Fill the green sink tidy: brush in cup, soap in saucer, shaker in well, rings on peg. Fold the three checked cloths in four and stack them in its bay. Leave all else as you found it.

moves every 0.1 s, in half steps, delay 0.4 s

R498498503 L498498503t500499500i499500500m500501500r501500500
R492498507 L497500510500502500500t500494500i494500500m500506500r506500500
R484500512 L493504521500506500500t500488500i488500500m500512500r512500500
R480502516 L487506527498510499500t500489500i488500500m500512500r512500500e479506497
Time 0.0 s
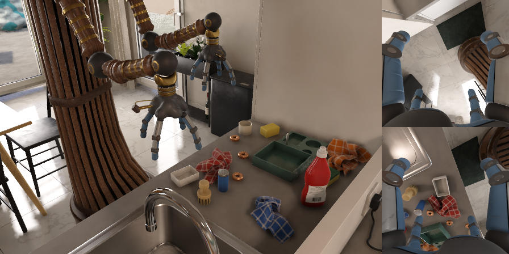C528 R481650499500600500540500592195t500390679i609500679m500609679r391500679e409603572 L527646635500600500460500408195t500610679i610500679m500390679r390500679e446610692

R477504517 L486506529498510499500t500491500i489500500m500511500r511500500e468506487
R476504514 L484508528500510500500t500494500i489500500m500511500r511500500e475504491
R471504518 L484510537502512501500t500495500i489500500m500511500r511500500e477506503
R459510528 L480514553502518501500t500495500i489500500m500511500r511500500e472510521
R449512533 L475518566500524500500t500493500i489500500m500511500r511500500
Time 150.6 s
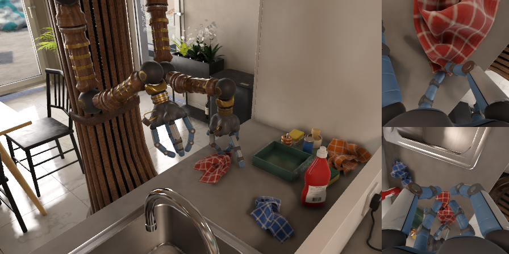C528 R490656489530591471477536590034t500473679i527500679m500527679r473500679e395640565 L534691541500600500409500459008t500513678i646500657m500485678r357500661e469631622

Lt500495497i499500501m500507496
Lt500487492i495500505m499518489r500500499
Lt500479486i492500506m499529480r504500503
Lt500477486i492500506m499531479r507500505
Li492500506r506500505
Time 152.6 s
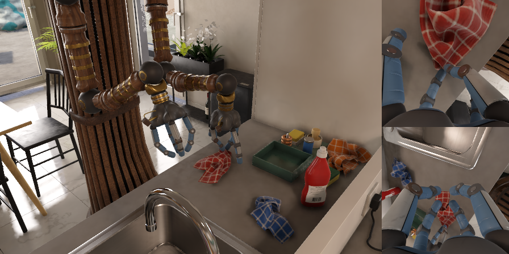C528 R490656489530591471477536590034t500473679i527500679m500527679r473500679e395640565 L536685543500600500411500454000t500508680i616500677m501490679r378500675e469631622

Lr503500501
Lr503500501
hold
Lr503500501
Lr502500501
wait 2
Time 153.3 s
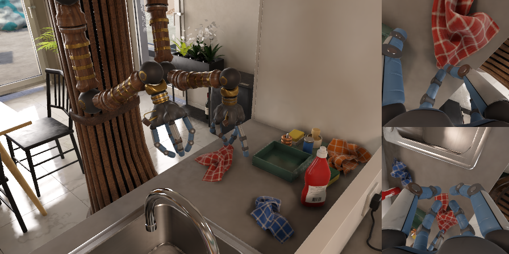C528 R490656489530591471477536590034t500473679i527500679m500527679r473500679e395640565 L539682546500600500415500447000t500508680i616500677m502490679r384500677e470631622

hold
hold
hold
hold
hold
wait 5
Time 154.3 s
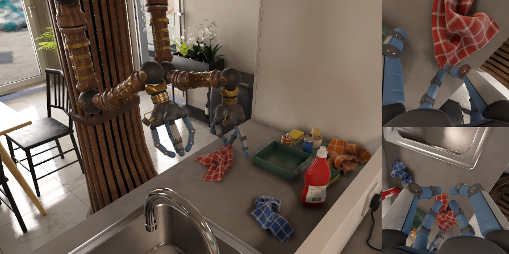C528 R490656489530591471477536590034t500473679i527500679m500527679r473500679e395640565 L539682546500600500415500447000t500508679i616500677m501490679r385500677e470631622

hold
Rt500493503i510500504m500507503r490500504
Rt500471508i533500508m500530508r467500508
Rt500447507i576500502m500559506r424500502
Rt500438500i595500485m500569499r405500485
Rt500450494i585500471m500555492r415500471
Rt500468492m500531492
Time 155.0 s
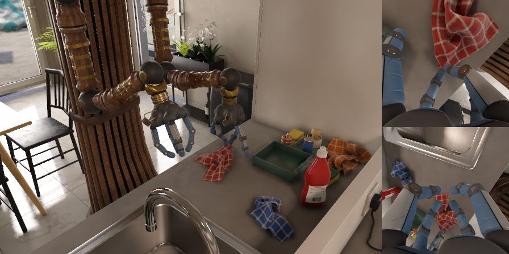C528 R490656489530591471477536590053t500463683i538500683m500536682r462500683e395640565 L539682546500600500415500447000t500508679i616500677m501490679r385500677e470631622

Rt500483494i521500485r479500485
Rt500492497i508500493r492500493
Rt500497499i503500497r497500497
Rt500501501
Rt500502501
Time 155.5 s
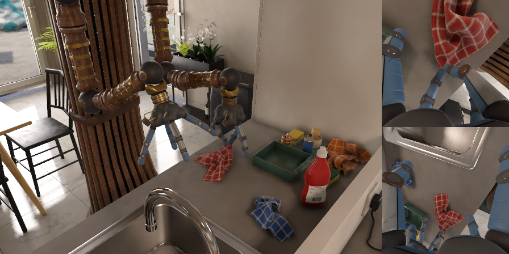C528 R490656489530591471477536590195t500391679i643500660m500608679r357500660e395640565 L539682546500600500415500447000t500508679i616500677m501490679r385500677e470631622

hold
hold
hold
hold
hold
hold
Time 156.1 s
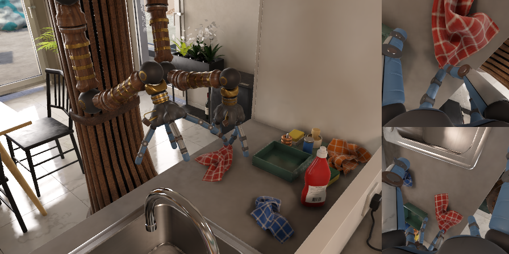C528 R490656489530591471477536590195t500390679i646500657m500609679r354500657e395640565 L539682546500600500415500447000t500508679i616500677m501490679r385500677e470631622

hold
hold
hold
hold
hold
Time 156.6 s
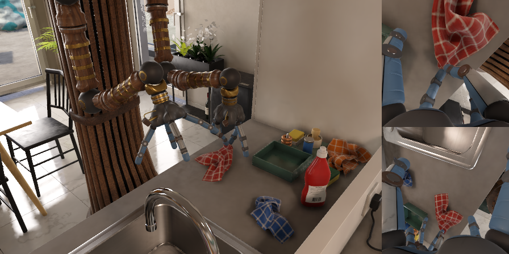C528 R490656489530591471477536590195t500390679i646500657m500609679r354500657e395640565 L539682546500600500415500447000t500508679i616500677m501490679r385500677e470631622

hold
hold
hold
hold
hold
hold
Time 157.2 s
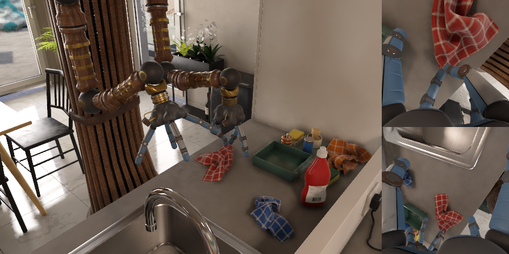C528 R490656489530591471477536590195t500390679i646500657m500609679r354500657e395640565 L539682546500600500415500447000t500508679i616500677m501490679r385500677e470631622

hold
hold
hold
hold
hold
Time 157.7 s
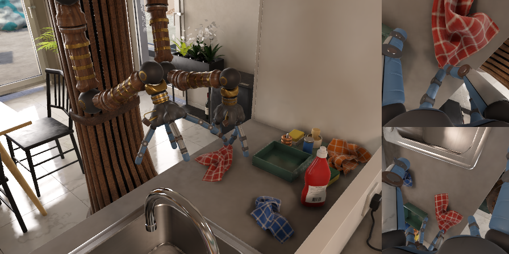C528 R490656489530591471477536590195t500390679i646500657m500609679r354500657e395640565 L539682546500600500415500447000t500508679i616500677m501489679r385500677e470631622

hold
hold
hold
hold
hold
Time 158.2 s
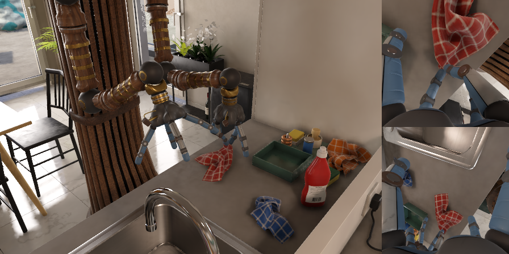C528 R490656489530591471477536590195t500390679i646500657m500609679r354500657e395640565 L539682546500600500415500447000t500508679i616500677m501489679r385500677e470631622

hold
hold
hold
hold
hold
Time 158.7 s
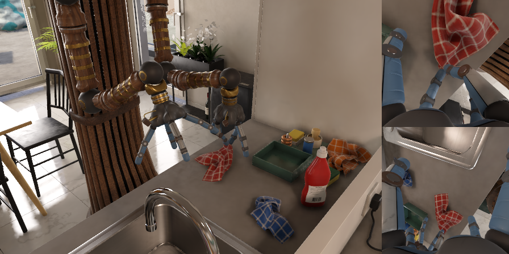C528 R490656489530591471477536590195t500390679i646500657m500609679r354500657e395640565 L539682546500600500415500447000t500508679i616500677m501489680r385500677e470631622

hold
hold
hold
R501500507502510497500t500504500m500496500 L501498503498504503500
R501502510506520494500t500510500m500491500 L501498503495510509500
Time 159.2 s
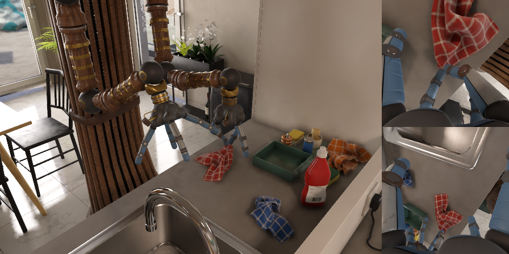C528 R490656489530591471477536590195t500390679i646500657m500609679r354500657e395640565 L539682546500600500415500447000t500508679i616500677m501489680r385500677e470631622

R501502510507524495500t500511500m500489500 L501498503492512510500
R502502508507524495500t500510499m500489499 L502500505492512510500
R504502509507524495500t500507499m500489499 L502500505492512510500
R503502511507524495500t500506500m500489500 L501498503492510510500
R501502510507524495500t500505500m500488500 L501498503492510510500
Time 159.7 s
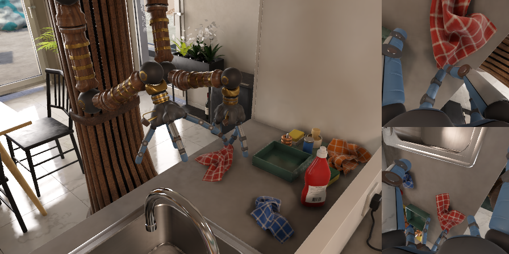C528 R490656490530591471487534593186t500397679i646500657m500603679r354500657e395640566 L539682546496600497413495451000t500508679i616500677m501489680r385500677e471630622

R501502507507524495500t500506500m500487500 L501498503492512510500
R502502508506524494500t500508500m500488500 L499498502492512510500
R502502508506524494500t500508500m500488500 L501498503492512510500
R501502510507524495500t500508500m500488500 L500498504495512509500m499531478
R503502511507524495500t500508500m500488500 L501498503495510509500
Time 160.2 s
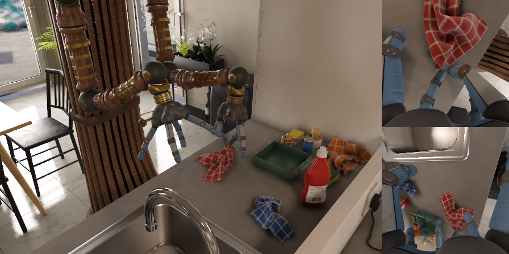C528 R491657492528592471509528596159t500408679i646500657m500587679r354500657e395640566 L539682546487599492409485461000t500508679i616500677m501489680r385500677e473630622

R504504509507524495500t500508500m500488500 L501500503492510510500
R502502508507524495500t500509500m500488500 L501500503492512510500
R501502510507524495500t500509500m500488500 L501500503492512510500
R501502510507524495500t500511500m500488500 L501498503492512510500
R501502510507524495500t500512500m500488500 L500498504492512510500
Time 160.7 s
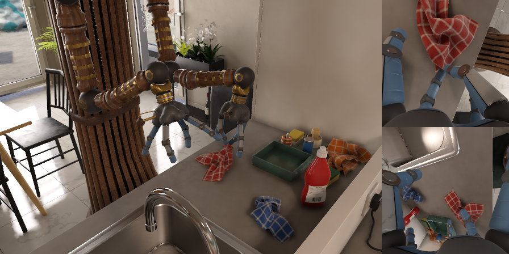C528 R491658493526592471533520592128t500420679i646500657m500568679r354500657e396640566 L538682546478597488407475473000t500508679i616500677m501489679r385500677e475629621

R502502508507524495500t500512500m500488500 L499498502492512510500
R502502508507524495500t500512500m500488500 L501498503495510509500
R501502510507524495500t500512500m500488500 L501500503495510509500
R501502510507524495500t500512500m500488500
R502502508507524495500t500512500m500488500
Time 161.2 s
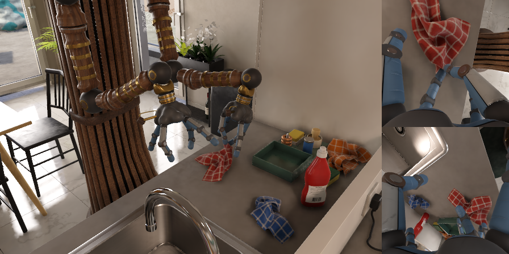C528 R492659495523593472558510581091t500438679i646500657m500549679r354500657e397640565 L538682545466593484408464487000t500508679i616500677m501489679r385500677e479628619

R502502508507524495500t500512500m500494500
R501502510507524495500t500512500m500495500
R501504510507524495500t500512500
R502504508507524495500t500503499i500500501m500493498r500500501
R502502508507524495500t500510494i496500503m500482491r503500503
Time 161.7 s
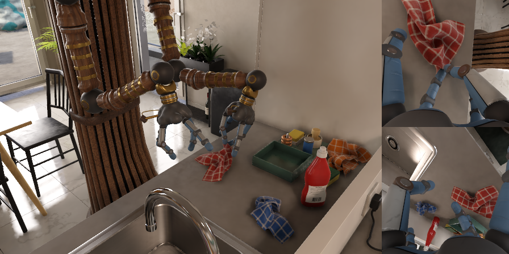C528 R493660497522594473576501565054t500457679i646500657m500531679r354500657e398640565 L538682545461591484409459494000t500508679i616500677m501490679r385500677e481627617

R502500508506524494500t500503500i500500501m500501500r500500501
R502502508506524494500t500507498i498500502m500494497r503500502
R501502510507524495500t500510496i495500504m500489494r507500506
R501502510507522495500t500498502i501500499m500506503r498500499
R502502508507522495500t500495504
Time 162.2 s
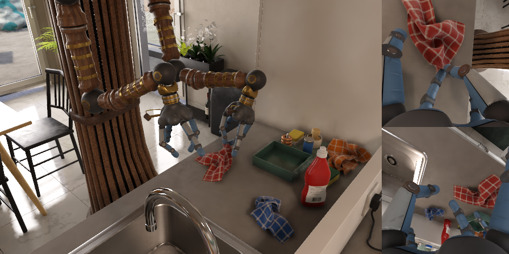C528 R493662498520595475588494547033t500470677i645500658m500522677r354500658e398640565 L538682545461591484409460493000t500508679i616500677m501490679r385500677e481627617

R502502508507524495500
R502502508507524495500t500498501
R501502510507524495500
R501502510507524495500
R502502508507524495500
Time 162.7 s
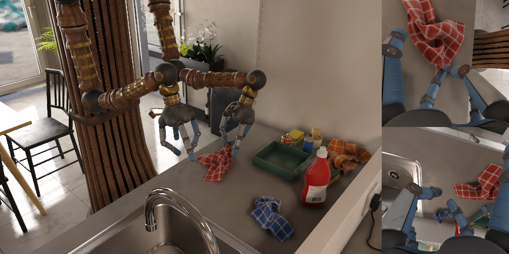C528 R494663500520595477596486525028t500474678i644500659m500522677r356500659e399640565 L538682545461591484409460493000t500508679i616500677m501490679r385500677e481627617

R502502508507524495500
R501502510507524495500
R501502510507524495500
R502502508506524494500
R502502508506524494500
